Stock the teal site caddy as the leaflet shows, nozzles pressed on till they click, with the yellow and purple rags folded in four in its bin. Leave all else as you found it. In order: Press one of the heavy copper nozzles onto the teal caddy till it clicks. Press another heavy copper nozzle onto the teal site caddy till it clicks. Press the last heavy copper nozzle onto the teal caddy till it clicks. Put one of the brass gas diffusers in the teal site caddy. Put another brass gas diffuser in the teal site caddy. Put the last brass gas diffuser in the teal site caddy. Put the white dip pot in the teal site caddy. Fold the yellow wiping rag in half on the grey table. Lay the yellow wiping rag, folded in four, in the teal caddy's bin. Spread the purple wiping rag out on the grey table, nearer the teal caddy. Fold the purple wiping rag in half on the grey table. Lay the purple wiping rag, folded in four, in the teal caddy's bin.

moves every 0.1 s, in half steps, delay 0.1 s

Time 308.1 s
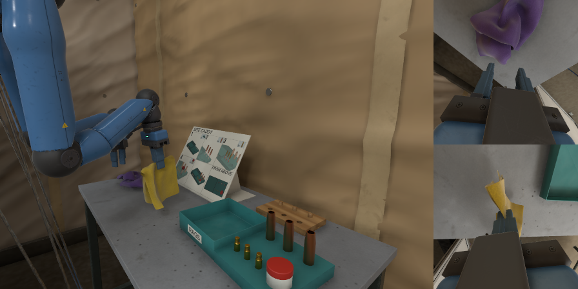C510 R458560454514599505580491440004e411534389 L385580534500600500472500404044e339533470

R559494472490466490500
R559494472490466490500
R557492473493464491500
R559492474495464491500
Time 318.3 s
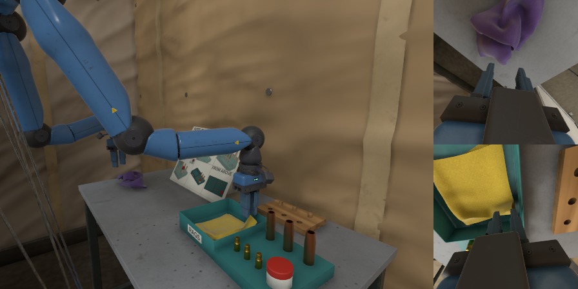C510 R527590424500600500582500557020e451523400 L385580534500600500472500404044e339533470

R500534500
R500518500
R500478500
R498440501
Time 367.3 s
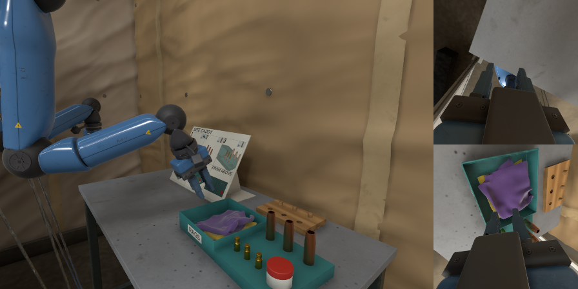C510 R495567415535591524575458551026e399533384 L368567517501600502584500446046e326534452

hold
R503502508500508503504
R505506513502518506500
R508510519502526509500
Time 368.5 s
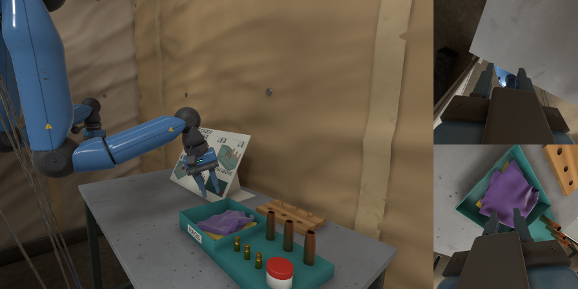C510 R499573429527596508596473497030e413534388 L368567517501600502584500446046e326534452

R505510526503534510500
R507510528503532510500
R508510527501532512500
R507510525501532512500
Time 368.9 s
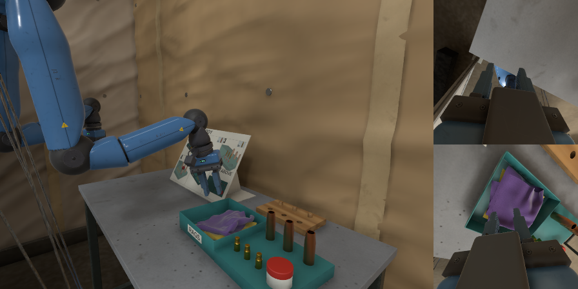C510 R501575434521598504595480475030e420533393 L368567517501600502584500446046e326534452

R505510526502534509500
R507510528502534509500
R507510528503532510500
R507510528503532510500
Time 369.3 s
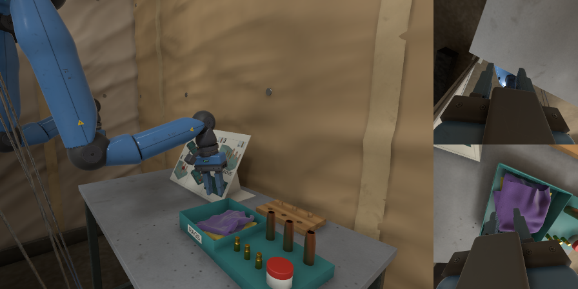C510 R502578441513599500585489449030e427532398 L368567517501600502584500446046e326534452

R507510528503532510500
R507510528503532510500
R505512526501532512500
R505510526500532510500
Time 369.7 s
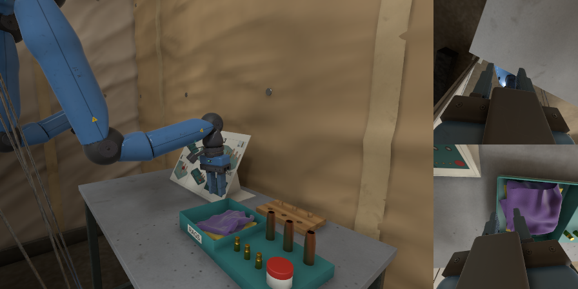C510 R504580446506600499572495431030e434530403 L368567517501600502584500446046e326534452

R505508526502530509500
R504506522503524508500
R502506516502518506500
R502502509
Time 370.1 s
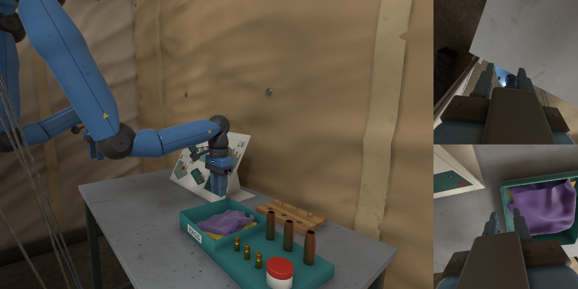C510 R505582452500600500557500418030e439527407 L368567517501600502584500446046e326534452

R500500503500502500500
hold
hold
R484510492
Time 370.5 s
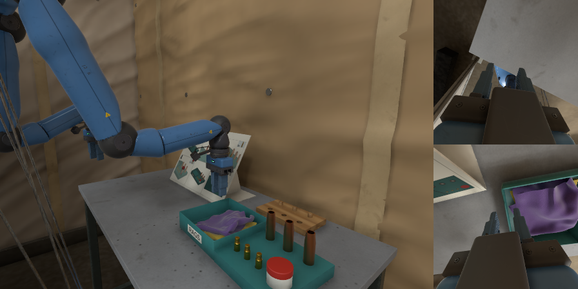C510 R505582452500600500557500418030e439527407 L368567517501600502584500446046e326534452

R469522486
R468532485
R475540487
R485548494
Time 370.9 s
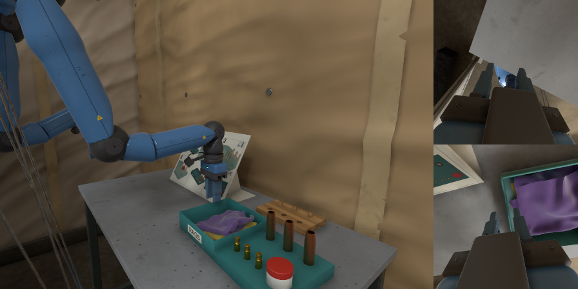C510 R498589449500600500557500418030e433530403 L368567517501600502584500446046e326534452

R496550498
R500542500
R500532500
R500524500
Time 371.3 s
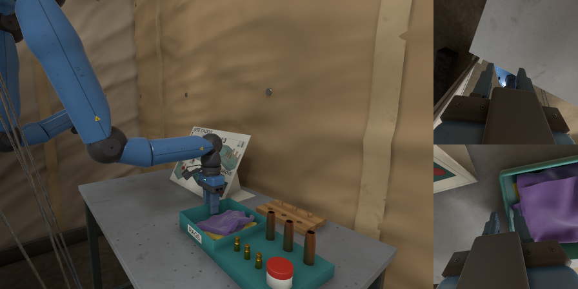C510 R498599449500600499557500418030e433530403 L368567517501600502584500446046e326534452

R500518500
R500510500
hold
hold
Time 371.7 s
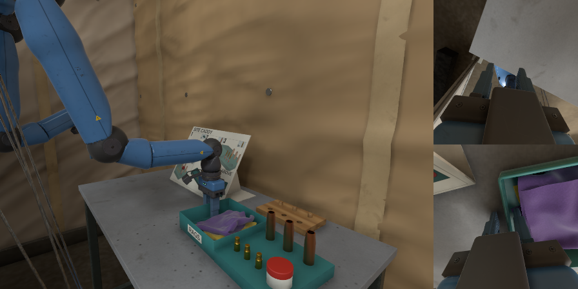C510 R498601449500600500557500418030e434530404 L368567517501600502584500446046e326534452

hold
R508502504
R516504510
R522504516
R525504519
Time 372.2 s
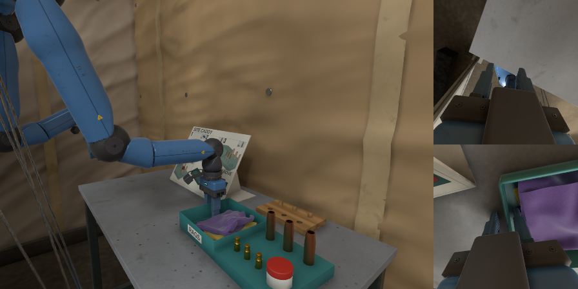C510 R500601450500600499557499418030e437528406 L368567517501600502584500446046e326534452

R525504519
R525502516
R519484511
R509464505
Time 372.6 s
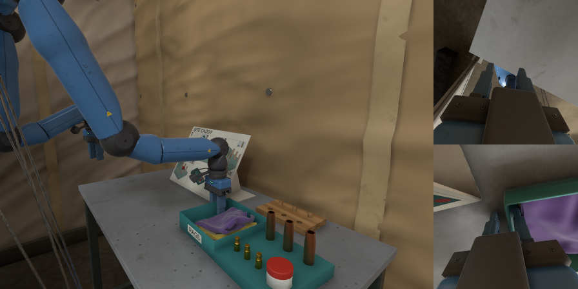C510 R505601453500600499557499418030e441526409 L368567517501600502584500446046e326534452

R501444502
R497434500
R497436500
R499448498
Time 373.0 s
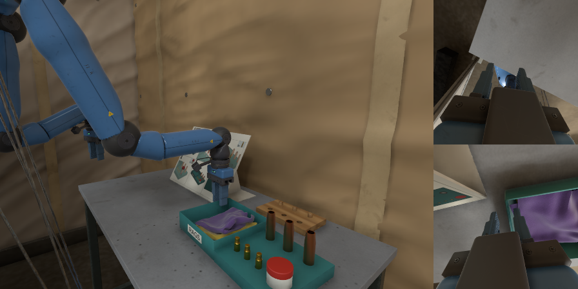C510 R505587454500600500557500418030e440527408 L368567517501600502584500446046e326534452

R500470500
hold
hold
hold
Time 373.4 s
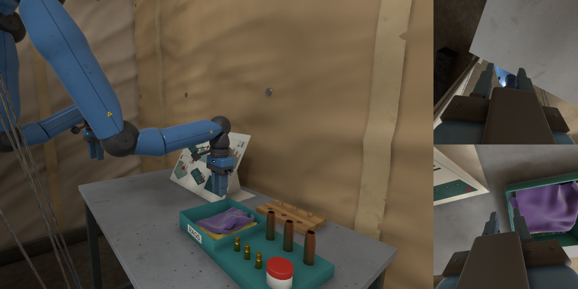C510 R505583454500600500557500418030e440527408 L368567517501600502584500446046e326534452

R515500480500500500492
R532502463
R545504447
R553506435
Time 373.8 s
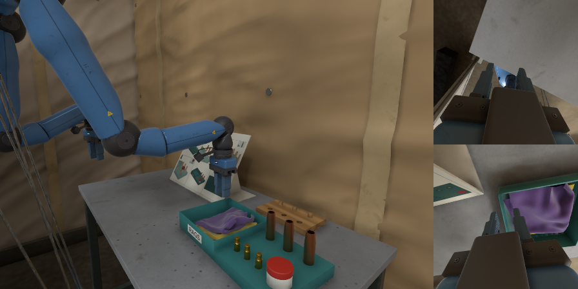C510 R510583448500600500557500418028e443526406 L368567517501600502584500446046e326534452

R557506433
R553504435
R542502447
R530506464
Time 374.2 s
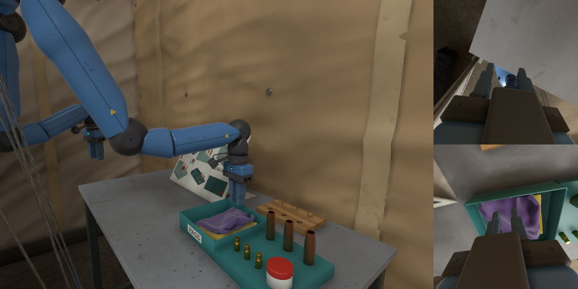C510 R522585434500600500557500418022e449524403 L368567517501600502584500446046e326534452

R515524483
R503542495
R500550500
R500544500
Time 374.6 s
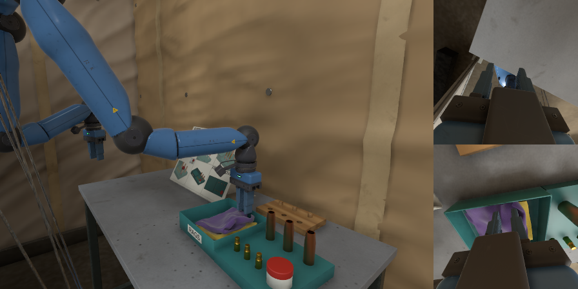C510 R524591431500600500557500418022e451523402 L368567517501600502584500446046e326534452

R500510500
R500470500
R500434500
R500412500
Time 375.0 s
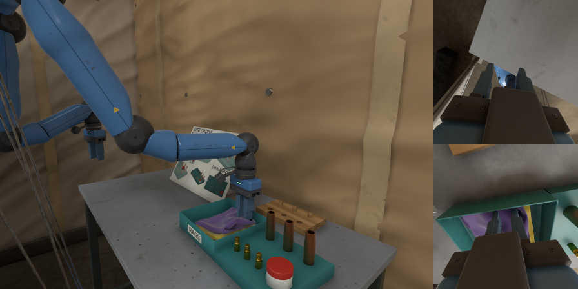C510 R525590431500600500557500418022e450524402 L368567517501600502584500446046e326534452

R497420500
R497442500
R500470500
hold
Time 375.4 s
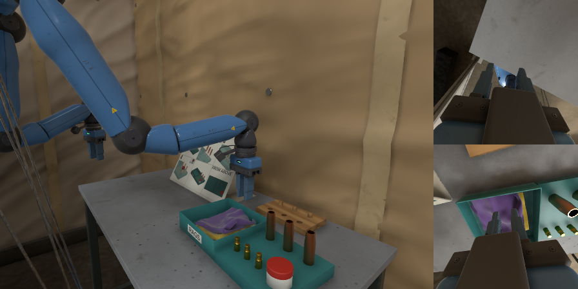C510 R524575431500600500557500418022e450524402 L368567517501600502584500446046e326534452

hold
hold
R471492502500500500538
R441486506
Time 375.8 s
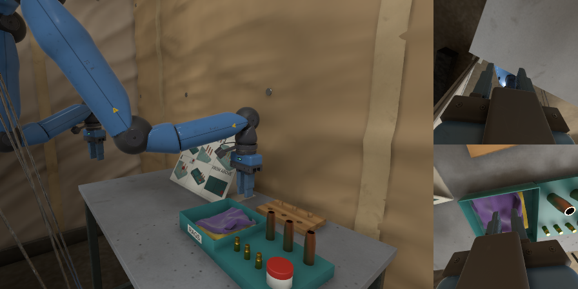C510 R524575431500600500557500418022e448524402 L368567517501600502584500446046e326534452

R416482510
R402478511
R396478510
R396480510501502502500
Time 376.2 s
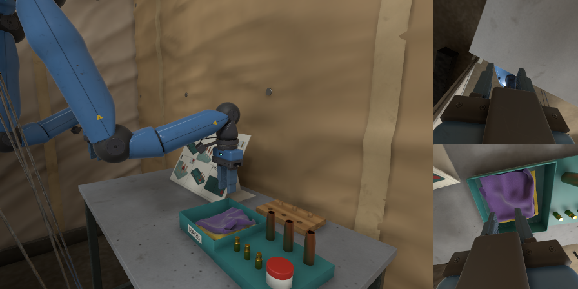C510 R505570433501600500557499418050e433531398 L368567517501600502584500446046e326534452

R396480510503500498500
R397478512505500493500
R399478513508500494500
R403480512508500494500
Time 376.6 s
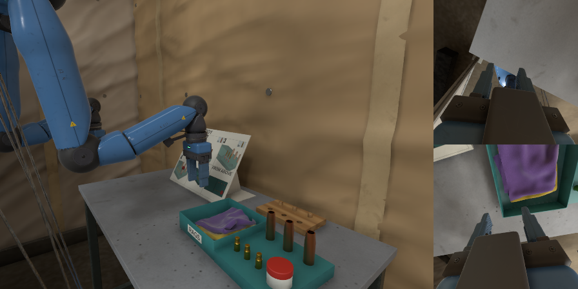C510 R482565435504600502557500418060e415534391 L368567517501600502584500446046e326534452

R421484509506500498500
R444488506504500499500
R471494505
hold
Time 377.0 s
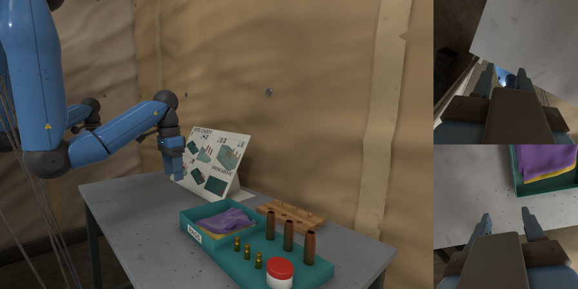C510 R467562437507600506557501418060e407534384 L368567517501600502584500446046e326534452

hold
hold
hold
hold
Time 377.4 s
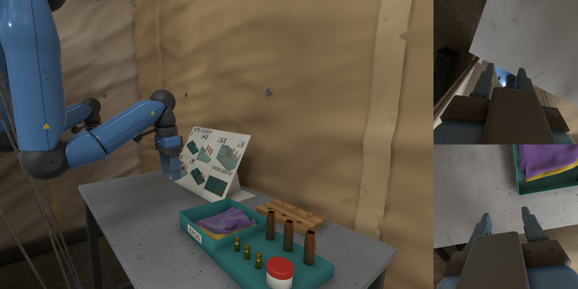C510 R467562437507600506557501418060e407534384 L368567517501600502584500446046e326534452

hold
hold
hold
hold
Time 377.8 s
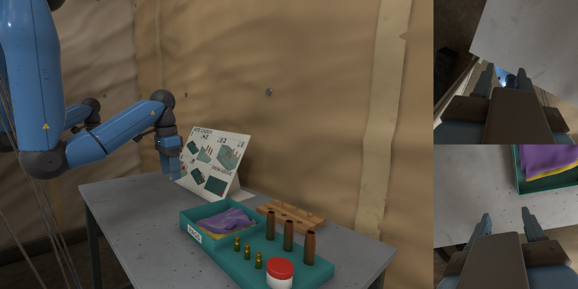C510 R466562437507600506557501418060e407534384 L368567517501600502584500446046e326534452

hold
hold
hold
hold
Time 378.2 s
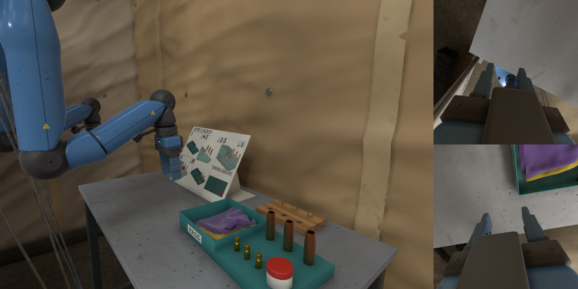C510 R466562437507600506557501418060e407534384 L368567517501600502584500446046e326534452

hold
hold
hold
hold
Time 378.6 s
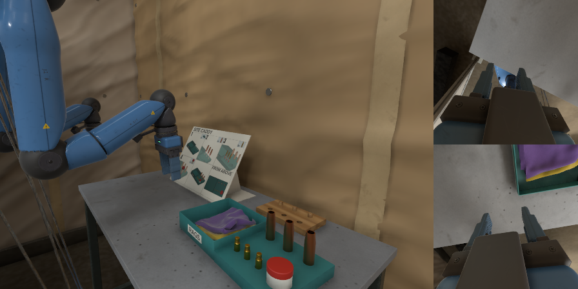C510 R466562437507600506557501418060e407534384 L368567517501600502584500446046e326534452

done
